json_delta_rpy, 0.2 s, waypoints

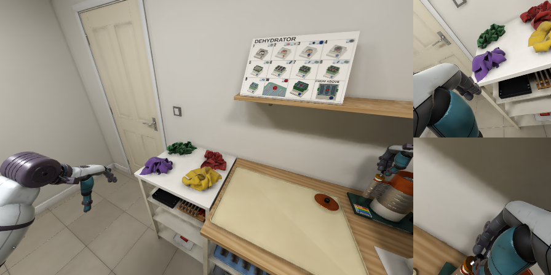R 809 -659 258, 7 -2 -100, 97 -22 7, 6, tips 22 43 153, 34 71 155, 9 68 155. L 418 551 212, 0 0 -100, -98 -18 0, 119, tips 21 14 152, 30 -130 154, 6 -130 154. Base. Camera 134 22 684, 86 22 -47, 25 -97 0

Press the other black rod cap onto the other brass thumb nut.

{"right": {"position": {"x": 1.5, "y": -0.3, "z": -6.0}, "rotation": {"roll": 0.5, "pitch": 2.2, "yaw": 0.0}, "grip": 0.00, "thumb": {"thumb_x": 2.3, "thumb_y": 5.9, "thumb_z": -1.4}, "index": {"index_x": -1.1, "index_y": -5.0, "index_z": -1.7}, "middle": {"middle_x": -0.1, "middle_y": -0.4, "middle_z": -0.1}}, "left": {"position": {"x": 0.3, "y": 0.0, "z": -0.2}}, "base": {"forward": 0.2, "left": 0.1, "turn_left": 0.0}}
